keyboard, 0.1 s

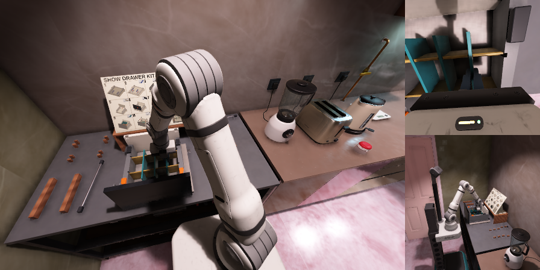R -183 630 438, -1 100 0, 98 0 21, 5. Base. Camera 739, 0 71 70, 100 0 0

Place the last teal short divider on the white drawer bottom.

> z15
